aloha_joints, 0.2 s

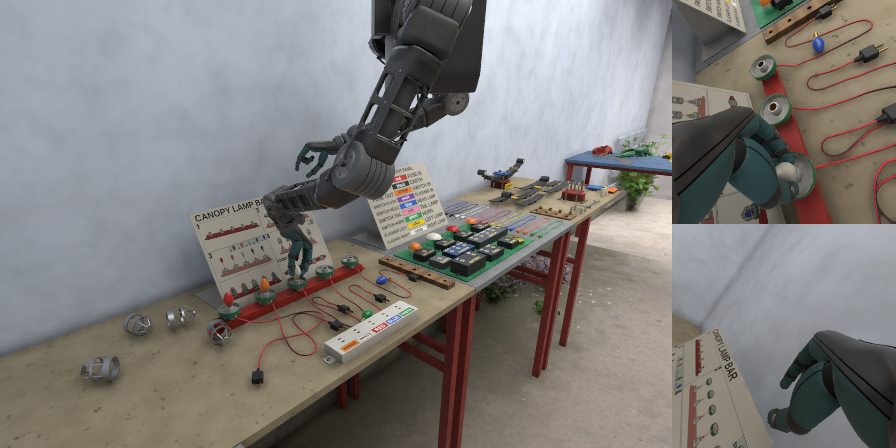R joints -60 23 7 135 -4 -2 22, 319 -273 327, 57 10 -81, 80 15 58, 16, tips 15 25 125, 15 69 126, 7 44 74, -10 40 66. L joints 23 9 -66 70 43 -69 -79, 343 -6 82, 21 27 -94, 59 73 34, 18, tips 15 -29 124, 23 -62 125, 5 -62 125, -10 -40 59. Torso joints 670. Base. Camera 268 1057 588, -4 -95 -32, -100 5 -2
[0.404, 0.161, -1.153, 1.217, 0.758, -1.207, -1.374, 0.18, 0.015, -0.029, 0.124, 0.023, -0.062, 0.125, 0.005, -0.062, 0.125, -0.010, -0.040, 0.059, -1.038, 0.393, 0.127, 2.348, -0.063, -0.042, 0.378, 0.17, 0.015, 0.025, 0.125, 0.015, 0.069, 0.126, 0.007, 0.044, 0.074, -0.010, 0.040, 0.066, 0.670, 0.000, 0.000, 0.000]

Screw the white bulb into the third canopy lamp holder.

[0.480, 0.147, -1.269, 1.179, 0.838, -1.293, -1.770, 0.03, 0.016, -0.044, 0.120, 0.022, -0.054, 0.123, 0.005, -0.055, 0.122, -0.010, -0.041, 0.057, -1.040, 0.392, 0.126, 2.348, -0.064, -0.041, 0.377, 0.17, 0.015, 0.024, 0.124, 0.015, 0.068, 0.125, 0.007, 0.044, 0.074, -0.010, 0.040, 0.066, 0.670, 0.000, 0.000, 0.000]
